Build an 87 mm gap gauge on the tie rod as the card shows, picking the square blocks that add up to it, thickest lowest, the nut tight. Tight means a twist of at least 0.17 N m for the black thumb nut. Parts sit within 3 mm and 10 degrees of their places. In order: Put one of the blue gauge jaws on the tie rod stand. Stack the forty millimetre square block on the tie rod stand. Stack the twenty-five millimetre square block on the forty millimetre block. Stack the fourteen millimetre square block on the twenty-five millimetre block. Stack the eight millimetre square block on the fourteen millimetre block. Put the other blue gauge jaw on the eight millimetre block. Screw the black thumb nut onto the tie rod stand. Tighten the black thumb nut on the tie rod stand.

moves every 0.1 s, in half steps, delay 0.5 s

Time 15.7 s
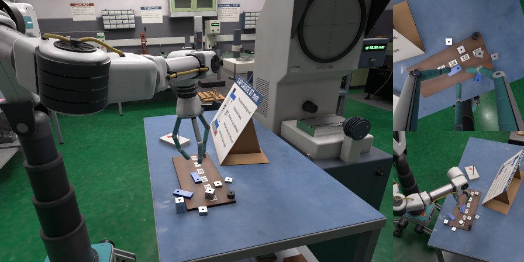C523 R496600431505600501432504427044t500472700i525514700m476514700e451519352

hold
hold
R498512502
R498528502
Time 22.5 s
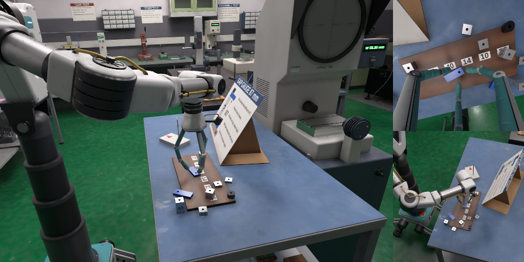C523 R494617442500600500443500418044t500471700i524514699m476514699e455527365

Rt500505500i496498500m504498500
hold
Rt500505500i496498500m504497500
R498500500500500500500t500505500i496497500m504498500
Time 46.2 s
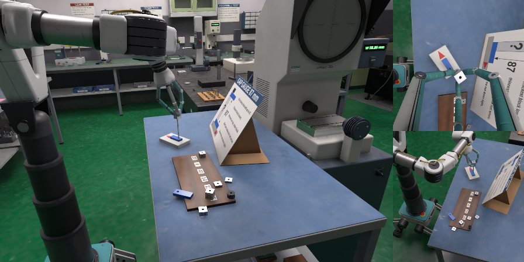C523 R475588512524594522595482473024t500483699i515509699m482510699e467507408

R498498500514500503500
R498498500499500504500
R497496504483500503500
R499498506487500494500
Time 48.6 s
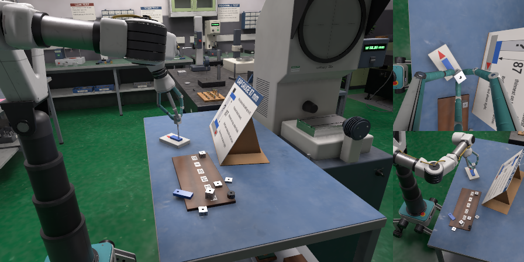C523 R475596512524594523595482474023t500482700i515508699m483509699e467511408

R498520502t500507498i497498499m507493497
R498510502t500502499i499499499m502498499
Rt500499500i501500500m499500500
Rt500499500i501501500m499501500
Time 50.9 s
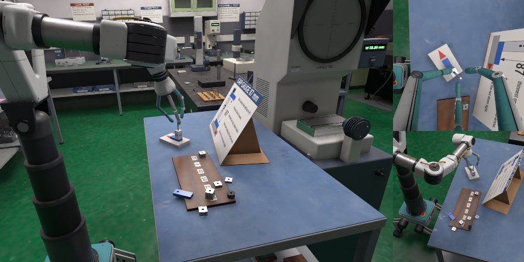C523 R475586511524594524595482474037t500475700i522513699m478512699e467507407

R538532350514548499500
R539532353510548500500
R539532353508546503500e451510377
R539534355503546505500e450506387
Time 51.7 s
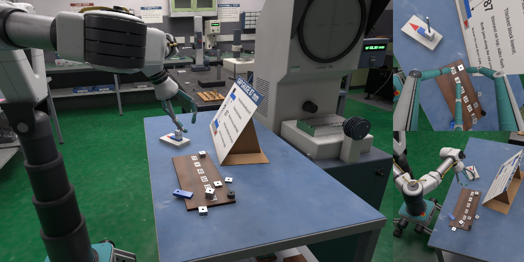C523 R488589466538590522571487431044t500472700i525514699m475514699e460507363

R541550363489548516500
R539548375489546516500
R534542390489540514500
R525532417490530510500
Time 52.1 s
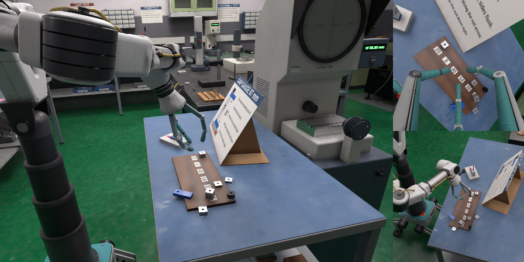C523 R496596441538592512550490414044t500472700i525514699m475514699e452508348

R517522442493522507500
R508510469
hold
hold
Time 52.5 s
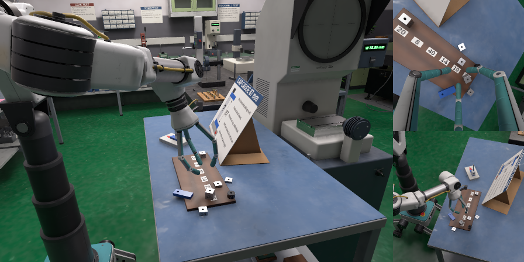C523 R503606416529596496524488404044t500472700i525514699m475514699e447510342

hold
hold
R499514504
R499530506498502500500
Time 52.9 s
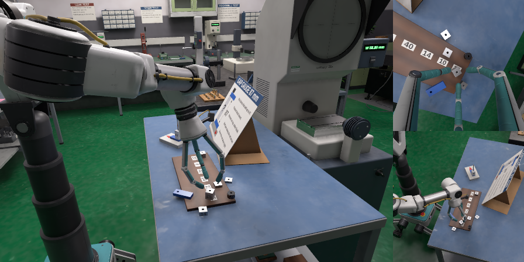C523 R504608410527596492518486403044t500472700i525514699m475514699e446510341

R497548504e508514514
R497552504e504518511
R496546501500500500500
R498532502
R498516502
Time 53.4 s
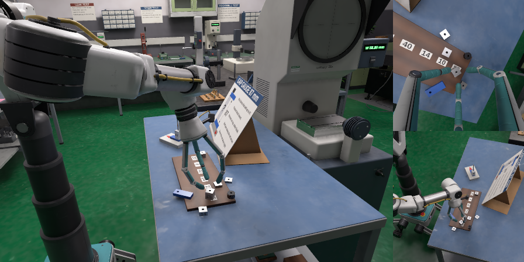C523 R505611410527596491517486403044t500472700i525514699m475514699e446511342

R498506502
hold
Rt500503500i498499500m502499500
Rt500505500i496497500m504498500
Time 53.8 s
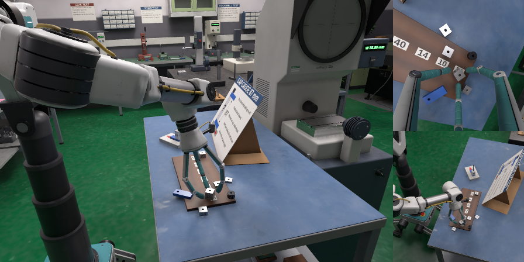C523 R505618410526596491517486402044t500472700i525514699m475514699e447514344

Rt500505500m504498500
Rt500505500i496498500m504498500
Rt500505500i496498500m504498500
Rt500505500i496498500m504498500
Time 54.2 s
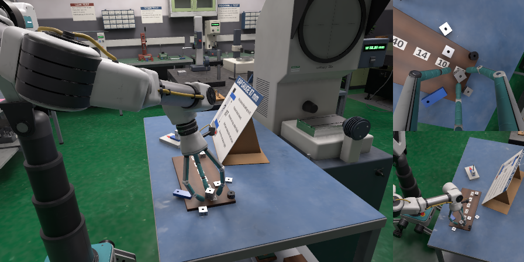C523 R505619410526596491517486402043t500472700i524514699m476514699e447515344

Rt500505500i496498500m504498500
Rt500501500i500499500m504497500
Rt500504498i495497498m504497498
Rt500508497i490494497m509494497
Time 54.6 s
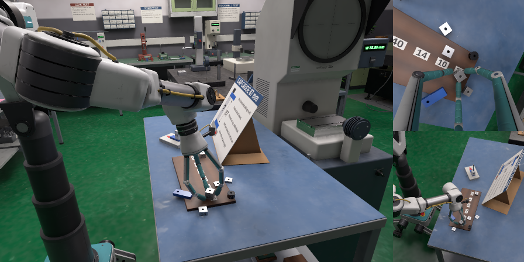C523 R505619410526596491517486402030t500480700i519511699m481511699e447515344

Rt500507498i492496498m506496498
Ri494496498m506495498
Rm507495498
Ri494496498
hold
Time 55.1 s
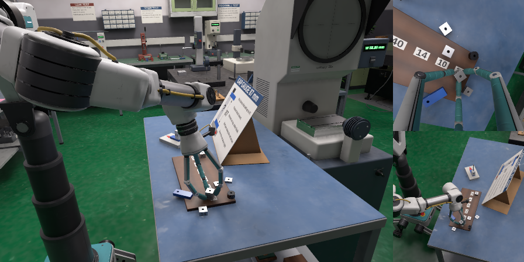C523 R505619410526596491517486402025t500482699i517510699m483510699e447515344

hold
R498488502i493496497m508494497
R498476502
R498454502t500507498
R495432505m509494497
R493400515502494498500t500508498i493496498
R488380534505488495500i492496498m510493497
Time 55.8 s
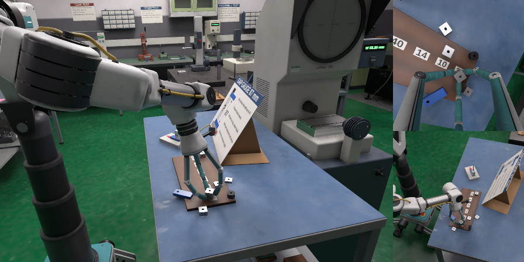C523 R505619410526596491517486402025t500482699i516509699m483510699e447515344

R475392571508472489500
R460416607511458484500m510493496e507474505
R453440634510448481500i492495498e520482522
R451450646510444481500
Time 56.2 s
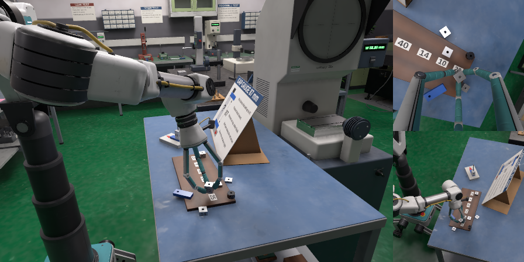C523 R504609411527596491518486403024t500482699i516509699m483510699e447511342

R450456649505444483500
R450460653503444486500
R452464654498446491500
R453470656495446495500
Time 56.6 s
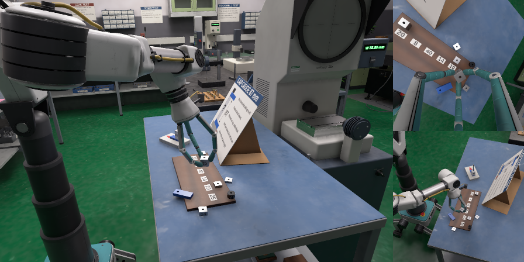C523 R500594426535594503536489407024t500483699i515510699m483510699e448505342

R453476656490448500500e554490618
R455480658487450504500e551486631
R455486658486452508500
R457492659486454512500
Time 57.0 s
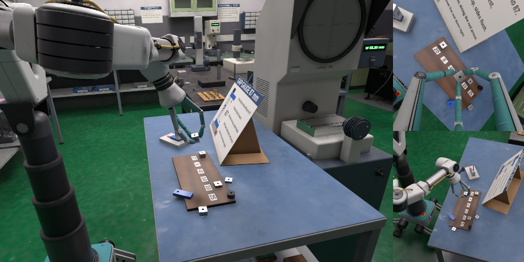C523 R492587452540590517563487424024t500483699i515509699m483510699e456505354

R459496647485456514500
R464498632488462512500
R470498600492470511500
R477498569495480507500
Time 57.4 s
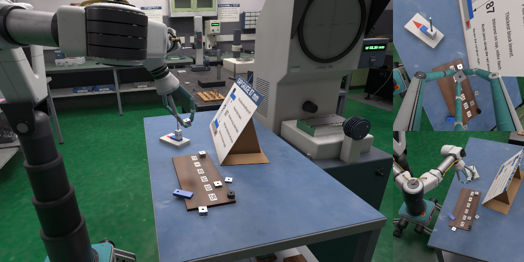C523 R485584479532592521583483447024t500483699i515509699m483510699e465503377

R487496538
hold
hold
hold
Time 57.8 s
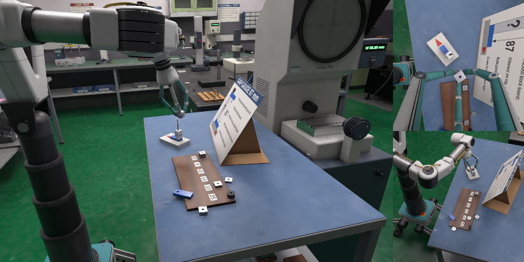C523 R478584502520596520594486468024t500482699i515509699m483510699e468503399

R494500513498498498500
R490504523
R486506530496496497500i493494497
R487508528496496497500
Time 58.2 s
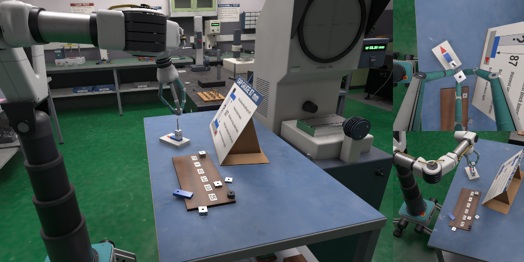C523 R477584506518596520595488473024t500482699i515509699m483510699e468504404

R490508521496498497500
R494508511
R495508505
R498508502
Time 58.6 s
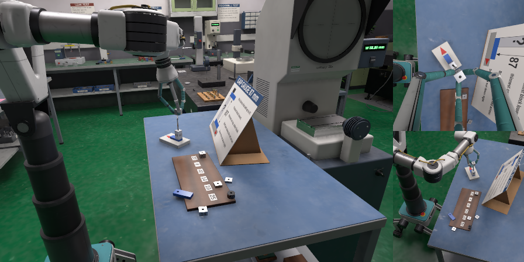C523 R475585510519596519596487474024t500482699i516509699m483510699e468504407

R498508502i493496497m510492496
R498506502
R498504502
hold
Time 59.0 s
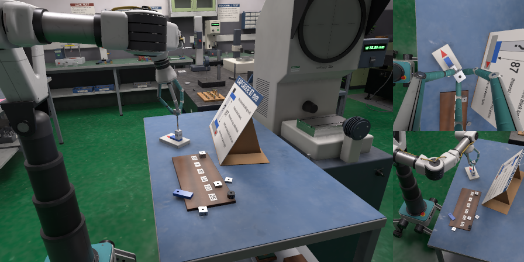C523 R475587511519597518596485475024t500482699i516509699m483510699e467504411

hold
hold
R498504502502500502500
R498510502501500504500
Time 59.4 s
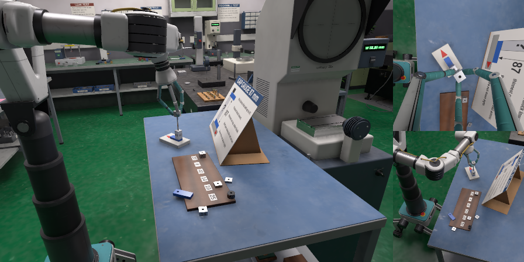C523 R475588511519597518596485475024t500482699i516509699m483510699e467505411

R500514500503500505500
R500512500501502504500
R498512500502502502500
R498510502
Ri494497498
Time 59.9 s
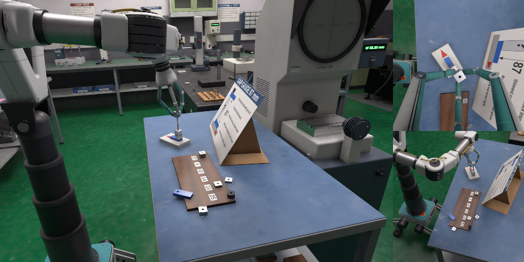C523 R475589511518597518596487475024t500482699i516509699m483510699e467506411

hold
Rm509493497
hold
hold
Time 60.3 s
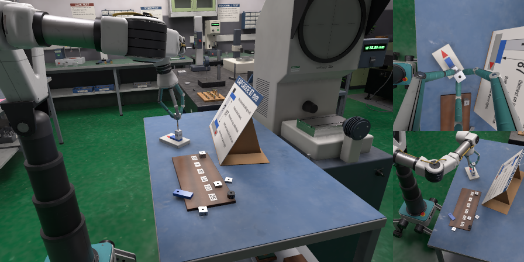C523 R475592511516597519596489474024t500482699i516509699m483510699e467508410

R498500502508500501500
R498498502512500502500
R498498502499500506500
R497498504483498505500
R497500506487500494500t499508497m510492496
R497500504505500485500
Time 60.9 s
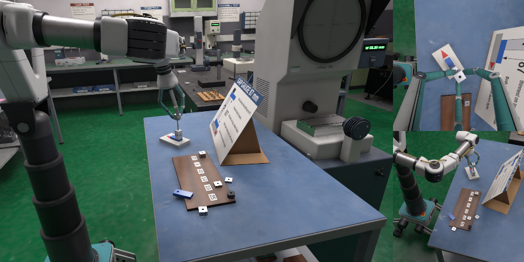C523 R475592511516597520596489474024t500482699i516509699m483510699e467508409

R496498499511500496500
R498496500506500513500
R500496502493500507500
R499498504485500491500
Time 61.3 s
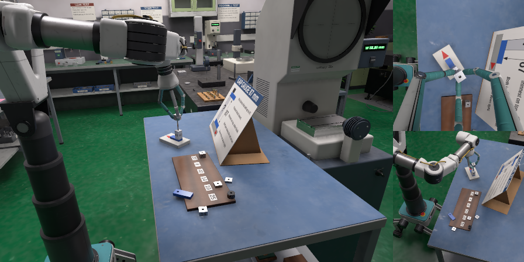C523 R475592511515598517596490475024t500482699i516509699m483510699e467508412

R495498503492500486500
R496498501503500496500
R498498500508500503500
hold
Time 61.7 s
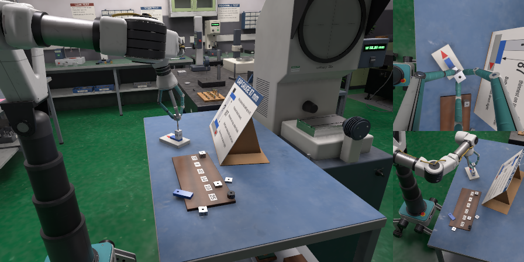C523 R475592511514597520596491474024t500482699i515509698m483510699e467509409

R498498500
hold
R498498502
hold
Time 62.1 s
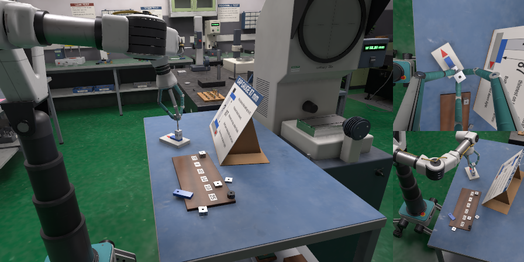C523 R475592511518597518596487474024t500482699i515509698m483510699e467507411

R498504502
R498514502
R498532502
R498548502
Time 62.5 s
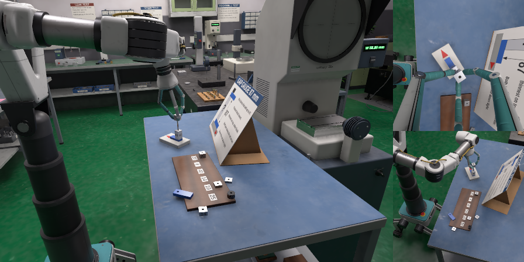C523 R475592511517597519596488474024t500482699i515509698m483510699e467508410

R498554502
R498546502
R498532502
R498518502500500500500
R498512502t500504499i498498499m505496498
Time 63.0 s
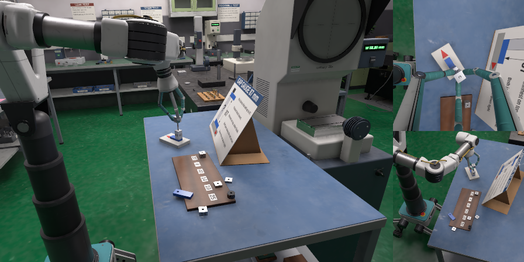C523 R475597511517597519596488474024t500482699i515509698m483510699e466510410

Rt500501500i499500500m500500501
Rt500499500i501501500m499500500
Rt500498500i501501500m499501500
Rt500498500i502501500m498501500
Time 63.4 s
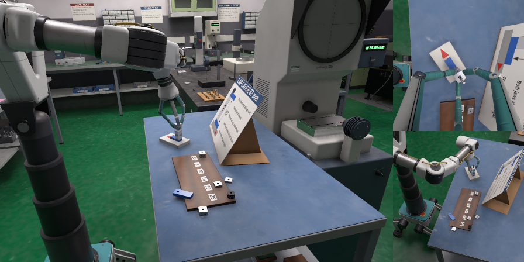C523 R475604511517597519596488474024t500482699i515509698m483510699e466514411

Rt500497500i503501500m498501500
Rt500497500i503501500m498501500
Rt500497500i502502500
Ri502501500
Rt500499500i501501501m499500500
Ri501501501
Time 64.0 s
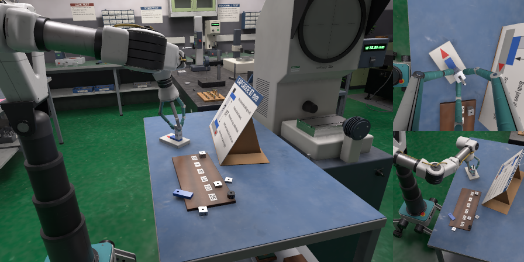C523 R475604511517597519596489474031t500478699i519511699m480512699e466514411

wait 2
R498482502
R498462502
R498428502
R496402497
R502386478501500496500
R507394450501502492500t500497500i503501500m497502500
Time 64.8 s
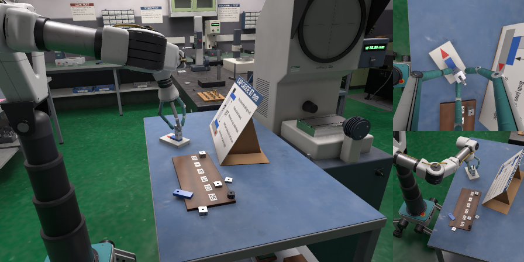C523 R475604511517597519596489474036t500476699i521513700m479512699e466514411

R514434411504504487500t500496500
R520480378505504483500i503501500
R524514356506506481500
R526526348504506480500
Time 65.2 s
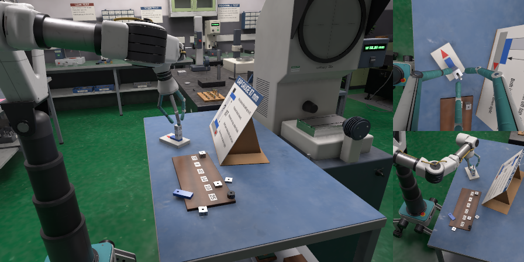C523 R475590510517597519596488474036t500476699i521513700m479512699e467506409

R527530350501506482500
R527530350499506486500
R527530352494506489500
R529528353492506490500
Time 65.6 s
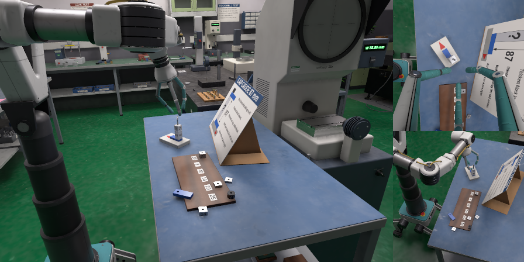C523 R479583492527594522594480472043t500472699i525514700m476514699e467501389

R529528355489506494500e446490386
R531528355488506498500
R533530354487506506500
R533534354486506512500
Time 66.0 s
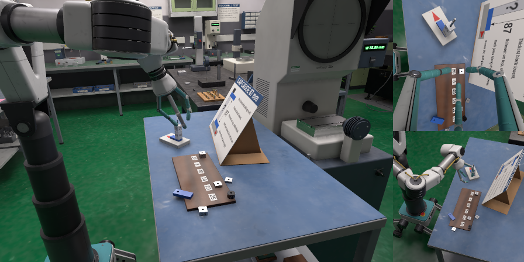C523 R485588467536591521590472468044t500472699i525514700m476514699e461502365

R535536356486506522500
R536540356489506528500
R538544359489504537500
R538544361489504539500
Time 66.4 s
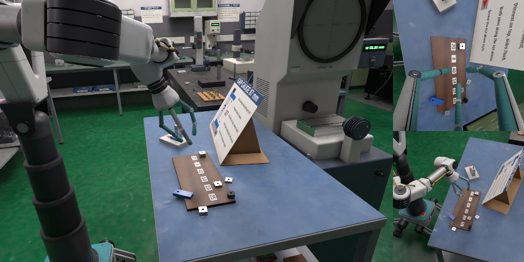C523 R491593441538591514589468467044t500472699i525514700m476514699e452500347

R536542372491504539500e484510485
R531536388492504533500e496508497
R523526417493502525500
R514516446495500517500
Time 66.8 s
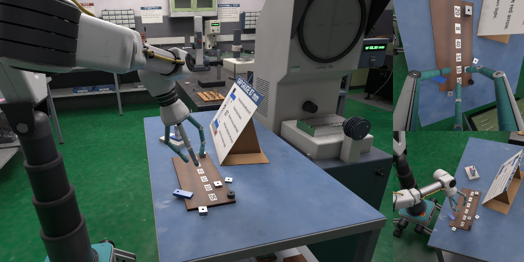C523 R496600419527596507591477466044t500472699i525514700m476514699e443501335

R507508473
R500502488
hold
hold
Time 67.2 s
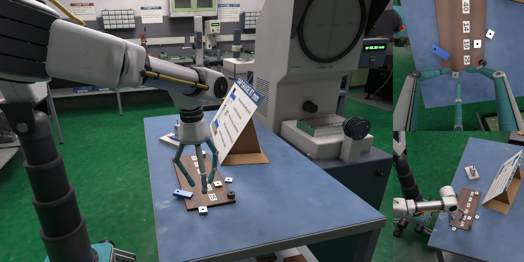C523 R501608395504600502594497465044t500472699i525514700m476514699e441502334

hold
hold
R501504504497504493500
R507512505494506489500
